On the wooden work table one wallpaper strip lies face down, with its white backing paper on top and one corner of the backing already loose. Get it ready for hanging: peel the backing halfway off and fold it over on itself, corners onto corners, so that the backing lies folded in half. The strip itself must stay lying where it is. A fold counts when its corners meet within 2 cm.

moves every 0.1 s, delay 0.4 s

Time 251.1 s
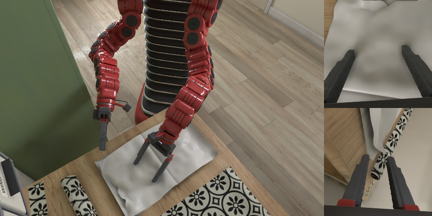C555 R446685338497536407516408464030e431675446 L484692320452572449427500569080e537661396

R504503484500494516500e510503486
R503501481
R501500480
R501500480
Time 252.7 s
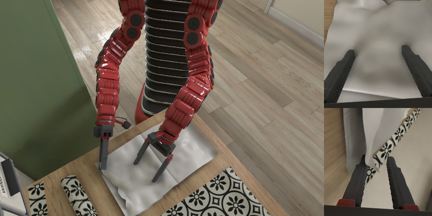C555 R448687321498535406542415468030e440675432 L484692320452572449427500569080e537661396

R501498500500498506500
R502497500500495513500
R503496500500493518500
R503496501500493519500
R502497501500495514500
hold
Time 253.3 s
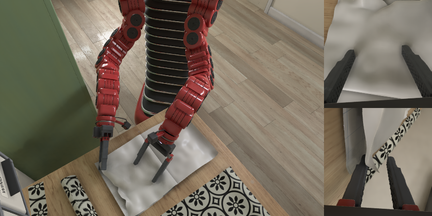C555 R448687320498534406545416469030e440675432 L484692320452572449427500569080e537661396

hold
hold
hold
R499500500500500500470
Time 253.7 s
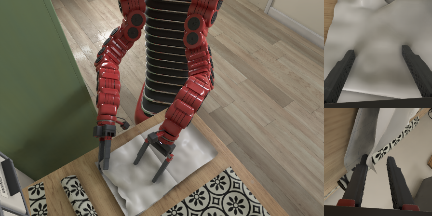C555 R449686320499534406561426472030e440674432 L484692320452572449427500569080e537661396

hold
hold
hold
hold
hold
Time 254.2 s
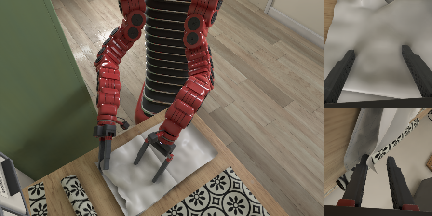C555 R449686320499534406563427473020e440674432 L484692320452572449427500569080e537661396

hold
R498499501
R497499501
hold
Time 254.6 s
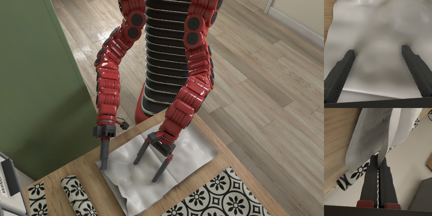C555 R449686320499534406563427473001e440674432 L484692320452572449427500569080e537661396

hold
hold
hold
hold
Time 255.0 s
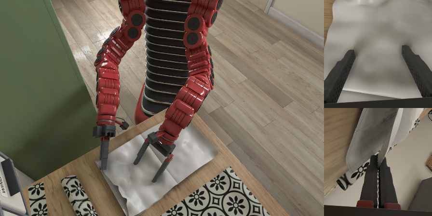C555 R449686320499534406563427473001e439674433 L484692320452572449427500569080e537661396

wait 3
R502499501
R504499501500502497500
R504499500500508479500
R503500500499515459500
R502499500499520443500
R502497500498523436500
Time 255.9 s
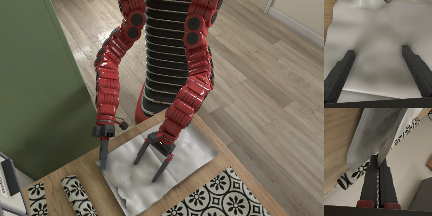C555 R448686320498534406563427473001e440674433 L484692320452572449427500569080e537661396

R501497500498524433500
R500498500498524433500e519516495
R500498500498524433500
R500498500498523436500
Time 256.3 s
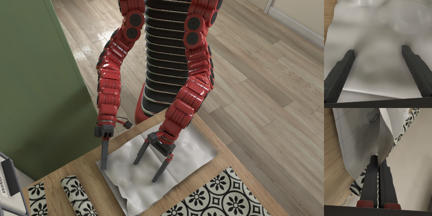C555 R449686321498535406521408466001e443679431 L484692320452572449427500569080e537661396

R500498500499517453500
hold
hold
hold
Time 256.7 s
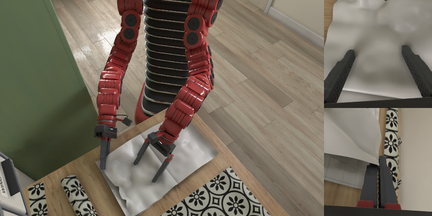C555 R450686320498534406445421472001e450684430 L484692320452572449427500569080e537661396

L502504501
R498498501500500500500
hold
hold
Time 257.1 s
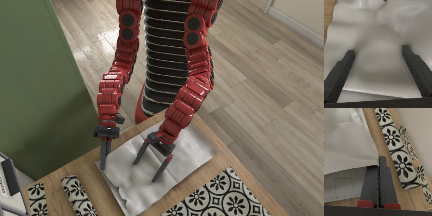C555 R450686320498534406420443481001e453684430 L484692320452572449427500568080e536661396

L501504501
hold
R500499501500500500500
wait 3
R499499500
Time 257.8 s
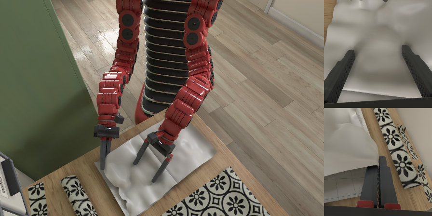C555 R450686320498534406419444481001e453684430 L484692320452572449427500568080e536661396

R499499500500500501510
R499499500500500501507
hold
R500500500500499500500
R500500500
R498499500
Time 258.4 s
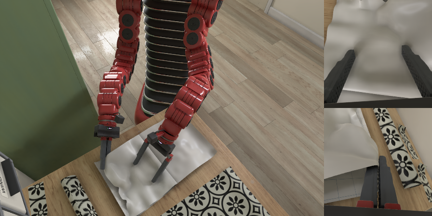C555 R450686320498534406419444482001e454684430 L484692320452572449427500568080e536661396

R496499499500500501500
R493499499500501501500
R491499498500502501500
R489499497501504500500
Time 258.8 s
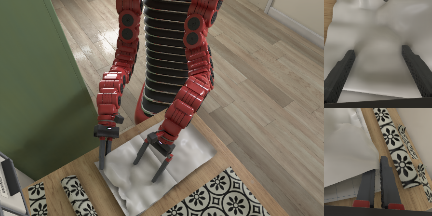C555 R450686320498534406419444481007e453684430 L484692320452572449427500569080e536661396

R488498497501504500500
R487498496501505500500
R486497496502505500500
R486496496502505500500
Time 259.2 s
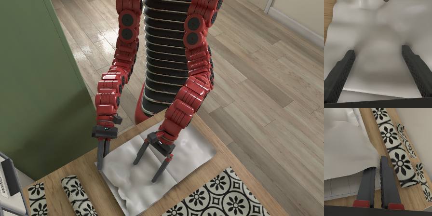C555 R447686320496534406419444483007e453684429 L484692320452572449427500568080e536661396

R487493496503504500500
R488491497504504500500
R492486501506503499500
R497481506508502499500
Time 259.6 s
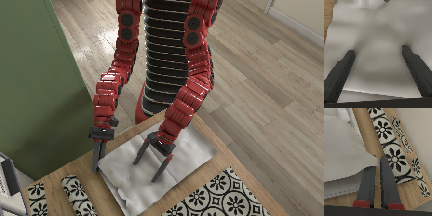C555 R443685318491536407418444486007e452682427 L484692320452572449427500569080e536661396

R501475511509500499500
R503473513510499499500
R503477512508499499500
R502484508
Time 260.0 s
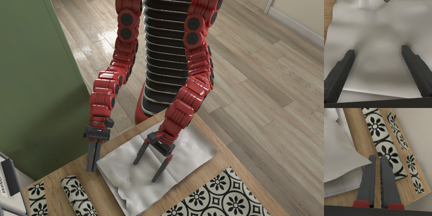C555 R439682318488541410418445486007e452678424 L484692320452572449427500569080e536661396

R502492504503500500500
hold
hold
hold
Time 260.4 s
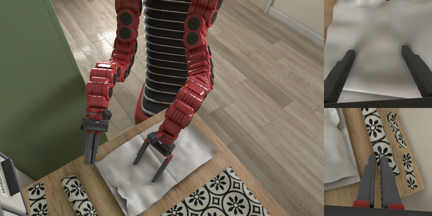C555 R440674322489548413417447481007e451671421 L484692320452572449427500569080e536661396

hold
hold
hold
R501499500
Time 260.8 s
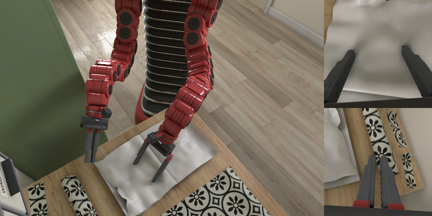C555 R440674322489550414417448480007e451670420 L484692320452572449427500569080e536661396

hold
hold
R500499500
hold
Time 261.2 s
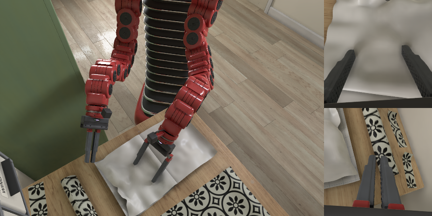C555 R440674322489550414417448480007e451670420 L484692320452572449427500569080e536661396

R500499500 L501503501
L501499501
L502493501
L502481502
L503468503
L507457507
L514454510
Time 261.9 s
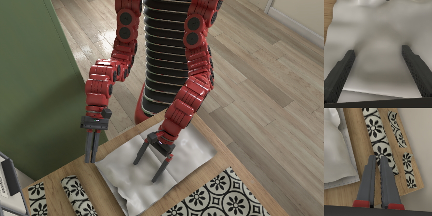C555 R440674322489550414417448480007e451670420 L484692320452572449427500569080e536661396

L526459516
L534466520
L536475521
L532480520
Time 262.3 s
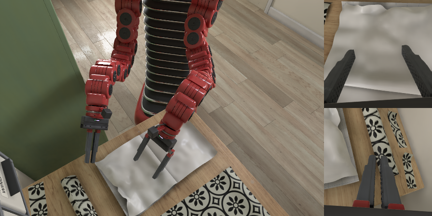C555 R440674322489550414417448480007e451670420 L486680322453572449427500568080e539655395

Re500500499 L528483519e524498501
L528483519e518501500
L530481519e515501500
L528481517e513498500
